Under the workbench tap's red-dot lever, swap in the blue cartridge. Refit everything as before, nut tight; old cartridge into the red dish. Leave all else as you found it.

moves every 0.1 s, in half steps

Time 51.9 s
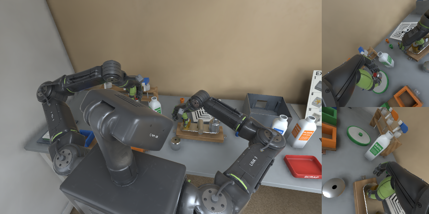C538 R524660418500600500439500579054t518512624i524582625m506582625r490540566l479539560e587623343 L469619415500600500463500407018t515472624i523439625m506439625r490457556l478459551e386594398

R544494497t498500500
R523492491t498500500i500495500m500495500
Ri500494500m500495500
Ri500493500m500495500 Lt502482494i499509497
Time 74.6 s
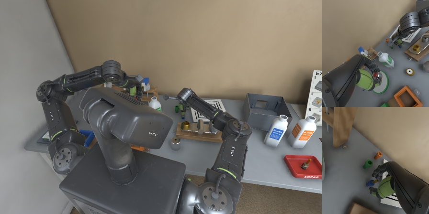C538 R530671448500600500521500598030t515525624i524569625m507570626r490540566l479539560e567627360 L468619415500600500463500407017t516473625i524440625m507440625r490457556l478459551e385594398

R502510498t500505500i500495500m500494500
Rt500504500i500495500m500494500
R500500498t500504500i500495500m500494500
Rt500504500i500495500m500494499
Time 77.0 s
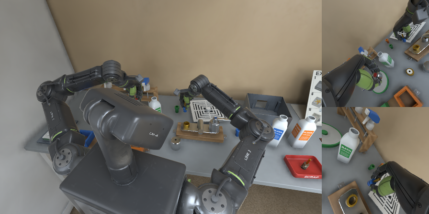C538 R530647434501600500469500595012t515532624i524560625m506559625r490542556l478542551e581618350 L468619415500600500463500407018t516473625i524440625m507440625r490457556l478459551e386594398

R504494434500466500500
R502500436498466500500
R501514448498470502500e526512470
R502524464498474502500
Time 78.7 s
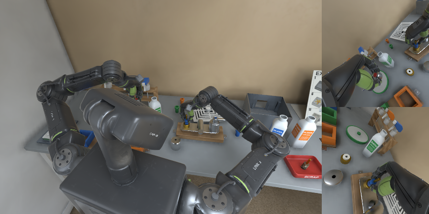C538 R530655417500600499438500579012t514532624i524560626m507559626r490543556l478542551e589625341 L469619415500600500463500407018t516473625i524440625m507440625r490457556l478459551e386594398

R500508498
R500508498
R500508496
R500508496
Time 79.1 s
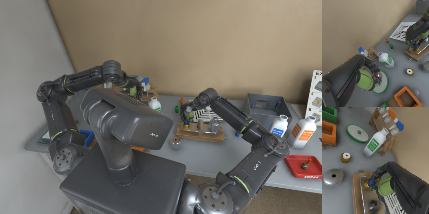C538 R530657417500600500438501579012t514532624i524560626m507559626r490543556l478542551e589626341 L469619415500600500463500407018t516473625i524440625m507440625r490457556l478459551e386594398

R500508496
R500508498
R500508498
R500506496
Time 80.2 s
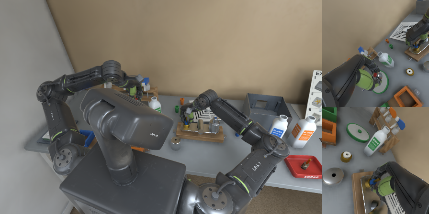C538 R530660417500600499438501579012t514532624i523560625m507559626r490543556l478542551e589628340 L469619415500600500463500407018t516473625i524440625m507440625r490457556l478459551e386594398

R500498496t501504499i500497499m500498499 Lt500481495m499507497
Rt500499500i500501500m500501500
Rt500498500i500503500m500503500
Rt500496500i500505500m500505500
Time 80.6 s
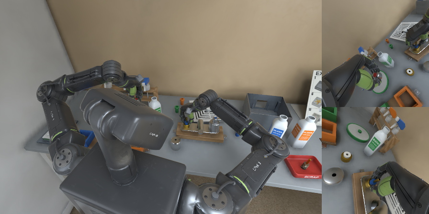C538 R530660417500600499438501579015t514531624i524561626m507560626r490543556l478542551e589628340 L469619415500600500463500407017t514472625i524440625m506439625r490457556l478459551e386594398

Rt501491500i500510500m500511500r500499502l500499501
Rt501493500i500508500m500511500r500498506l501498505
Rt501496500i500504500r500499504l500499504
Rm500501500r500498504l501498504 Lt503482495
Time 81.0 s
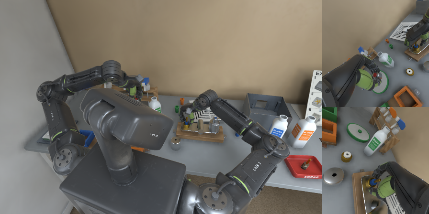C538 R530660417500600499438501579033t515523624i524571626m507572626r490541560l478540554e589628340 L469619415500600500463500407017t514472625i524440625m506439625r490457556l478459551e386594398

Rr500499505l501498503
Rm500498500l501499503
hold
R500496498r500500502l500500501
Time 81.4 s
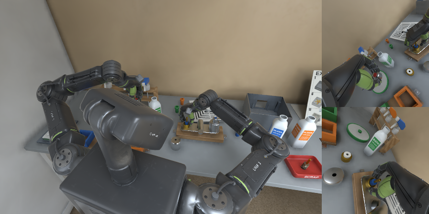C538 R530660417500600499438501579033t515523624i524570626m507571626r490540565l479539558e589628340 L469619415500600500463500407017t515472625i524440625m506439625r490457556l478459551e386594398

R500488498l500500501
R500474498l500500501
R500458498
R500446498t500498500i500502500m500502500
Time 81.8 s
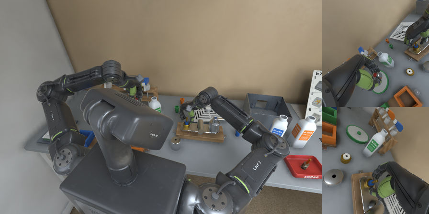C538 R530655417500600499438501579033t515523624i524570626m507571626r490540566l479539559e589625341 L469619415500600500463500407017t515472625i524440625m506439625r490457556l478459551e386594398

R496448498t500489500i500512500m500512500
R488462495
R471486490
R451508485
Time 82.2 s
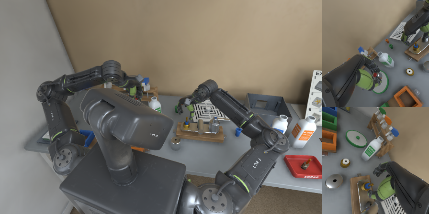C538 R527647416500600499438501579054t515513624i524582626m507582626r490540566l479539559e588622343 L469619415500600500463500407017t515472625i524440625m506439625r490457556l478459551e386594398

R433524480502500500500
R421536477
R413542475e474514526
R411544474e472512528
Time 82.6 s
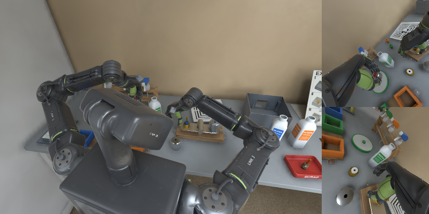C538 R511655412500600500438500579056t515512624i524582626m507583626r490540566l479539559e583624348 L469619415500600500463500407017t515472625i524440625m506439625r490457556l478459551e386594398

R421542475502500502500
R433540478
R453534485
R473526490
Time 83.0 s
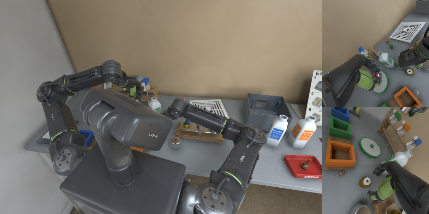C538 R496664408500600500438500579056t515512624i524582626m507583626r490540566l479539559e577628353 L468619415500600500463500407017t515472625i524440625m506439625r490457556l478459551e386594398

R486516493
hold
R500498498
hold
hold
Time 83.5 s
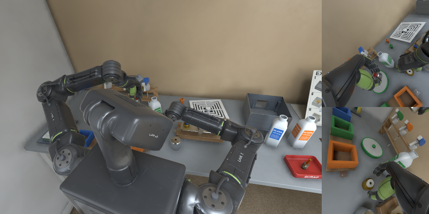C538 R494666408500600500438499579056t515512624i524582626m507583626r490540566l479539559e576630353 L468619415500600500463500407017t515472625i524440625m506439625r490457556l478459551e386594398

R502504498
R502512498
R502520498498500500500
R502528498
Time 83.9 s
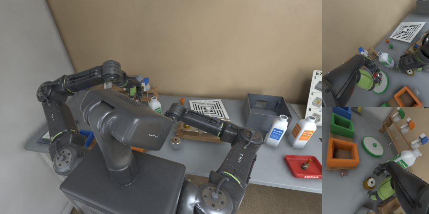C538 R494670408500600499438500579056t515512624i524582626m507583626r490540566l479539559e576631353 L468619415500600500463500407017t515472625i524440625m506439625r490457556l478459551e386594398

R500532498
R502530498t500503500i500498500m500497500
R502520498t500506500i500495500m500495500
R502510498i500495500m500495500
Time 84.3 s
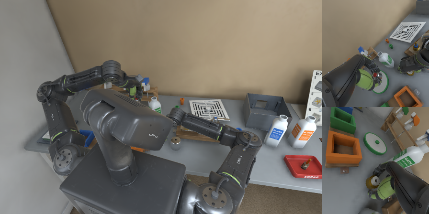C538 R494675408500600499438500579048t515516624i524579626m507579626r490540566l479539559e576635353 L468619415500600500463500407017t515472625i524440625m506439625r490457556l478459551e386594398

Rt500504500i500495500m500494500
Rt500504500i500495500m500494500
R500498498t500504500i500495500m500494500
Rt500504500i500495500m500494500
Rt500499500i500494500m500499500
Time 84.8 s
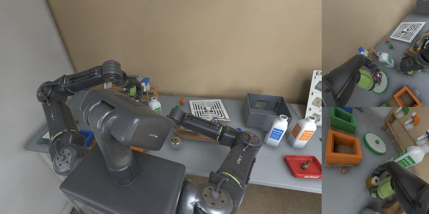C538 R494676408500600499438500579039t515519625i524573626m507573626r490540566l479539559e576635352 L468619415500600500463500407017t515472625i524440625m506439625r490457556l478459551e386594398

Rt500502500i500499500m500498499
Rt501509498i499498499m499496498r500501498l500501499
Rt501515497i499496499m499494498r500500497l501500497
Rt501516497i499494499m500493498r500500497l501500497
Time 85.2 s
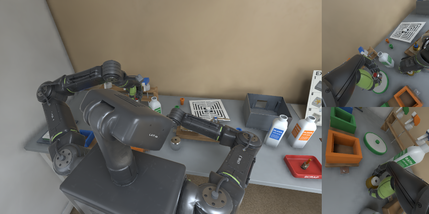C538 R494676408500600499438500579036t515520624i524572625m506572625r490540564l479539558e576635353 L468619415500600500463500407017t515472625i524440625m506439625r490457556l478459551e386594398

Ri499492498m500492498r500500497l501501497
Rr500500497l500500498
R502490498r500500497l500500498
R502474498r500500497l500500498
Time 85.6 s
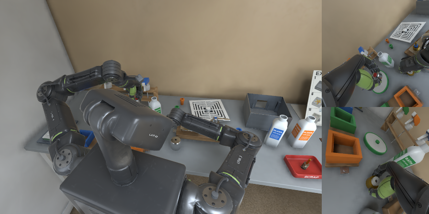C538 R494675408500600499438500579036t515520624i523571625m506571625r490540561l479539555e576635353 L468619415500600500463500407017t515472625i524440625m506439625r490457556l478459551e386594398

R506452500
R512432501t501515497r500501497l500501498
R532420506
R551416511500502498500
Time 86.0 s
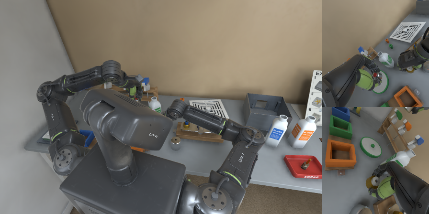C538 R496665408500600500438500579036t515520624i523571625m506571625r490541558l479540552e577628352 L468619415500600500463500407017t515472625i524440625m506439625r490457556l478459551e386594398

R569422516r499501499l500501499e527454480
R581432519500500500500e532466472
R589444522e532474470
R591456522r500501499
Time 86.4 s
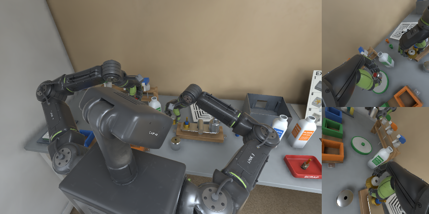C538 R514648413500600500439500579036t515520624i523571625m506571625r490542557l478541551e584621347 L469619415500600500463500407017t515472625i524440625m506439625r490457556l478459551e386594398

R583468519
R569480516
R545506511
R526528504
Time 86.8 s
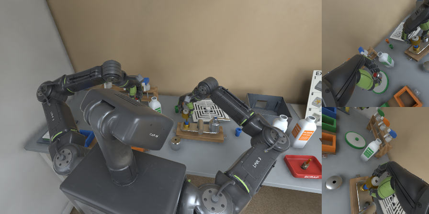C538 R529644417500600500439500579036t515520624i523571625m506571625r490542556l478541551e588620342 L469619415500600500463500407017t515472625i524440625m506439625r490457556l478459551e386594398

R510536501
R502532498
R500522498
hold
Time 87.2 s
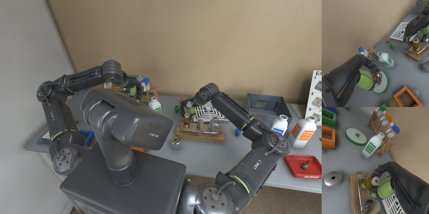C538 R530652417500600500439500579036t515520624i523571625m506571625r490542556l478541551e589624341 L469619415500600500463500407017t515472625i524440625m506439625r490457556l478459551e386594398

hold
hold
R498498496
R498502496
R498504498
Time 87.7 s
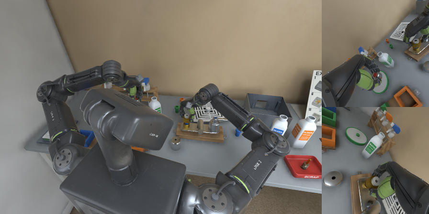C538 R530652417500600500439500579036t515520624i523571625m506571625r490542556l478541551e589624341 L469619415500600500463500407017t515472625i524440625m506439625r490457556l478459551e386594398

R500506498
R500508498
R500508498
R500506498
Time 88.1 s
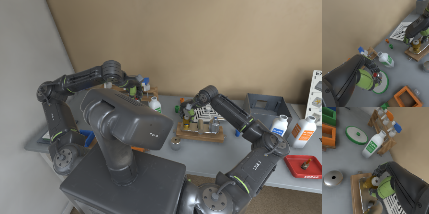C538 R530654417500600500439500579036t515520624i523571625m506571625r490542556l478541551e589626341 L469619415500600500463500407017t515472625i524440625m506439625r490457556l478459551e386594398

R500506498t500515497r500501500
R500508498
R500508496
R500508496
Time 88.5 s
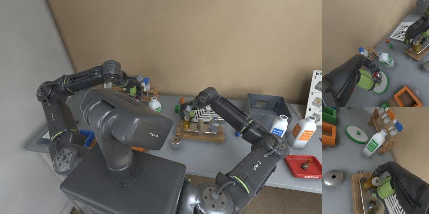C538 R530656417500600500439500579036t514521624i523571625m506571625r490543556l478541551e589627341 L469619415500600500463500407017t515472625i524440625m506439625r490457556l478459551e386594398

R500508498
R500506498
R500506498
R500508498
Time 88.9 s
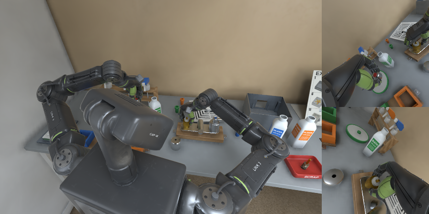C538 R530658417500600500439500579036t514521624i523571625m506571625r490543556l478541551e589628340 L469619415500600500463500407017t515472625i524440625m506439625r490457556l478459551e386594398

R500510498
R500508496
R500496496
hold
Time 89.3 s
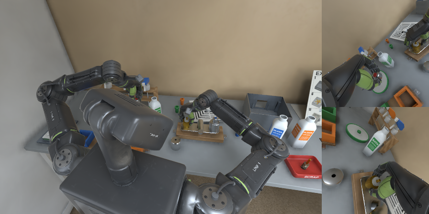C538 R530659417500600501439500579035t513521624i523571625m506572625r490543556l478541551e589628340 L468619415500600500463500407017t515472625i524440625m506439625r490457556l478459551e386594398

hold
hold
Rt503514497
Lt502481494i498509497
R498500500t501507499i500497500m500496499
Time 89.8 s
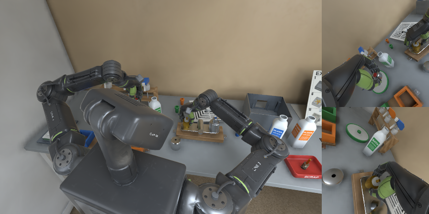C538 R530659417500600500439500579036t514521624i523571625m506572626r490543556l478541551e589628340 L469619415500600500463500407017t515472625i524440626m506439625r490457556l478459551e386594398

R492506507t499500500i500499500m500499500
R477506513500498500500t500498500i500502500m500502500
R457506513t500498500i500506500m500506500
R447502517t502497500i500511500m500511500r500499502l500499501
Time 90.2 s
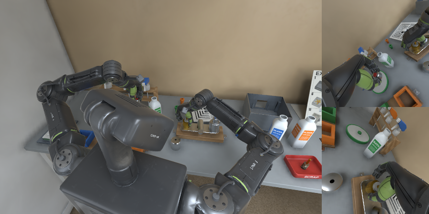C538 R525660419500600499438501579056t512504624i524575625m506575625r490543556l478541551e586628344 L469619414500600500463500407017t515472624i524440626m506439625r490457556l478459551e386594398

R452500527t504504500r500500504l501497503
R470500536t502511500r500499504l501498505
R493500544t497514500l500499503
R519498541t493512500r500497504l500500502
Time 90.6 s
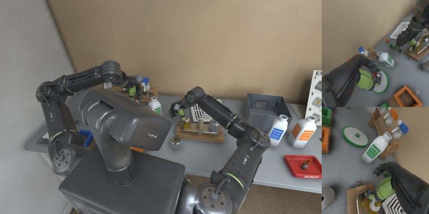C538 R519660427500600499438501579054t523513624i524582625m506582625r490542561l478539555e580628350 L468619415500600500463500407017t515472624i524440626m506439625r490457556l478459551e386594398

R540500529t491507500r500499505l500500502
R548500507t490500500r500499504
R549502483t491494500l501500502
R534502464t494487501r500500501
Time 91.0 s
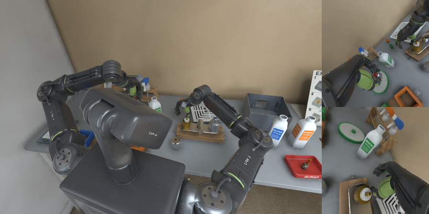C538 R528660428500600500438500579042t509525623i524582625m506582625r490540565l479539558e582628349 L469619415500600499463499407017t515472624i524440626m506439625r490457556l478459551e386594398

R513502453t500483501l500500502
R489500453t505484501e519498479
R466498464t509489501
R455496485t512496501
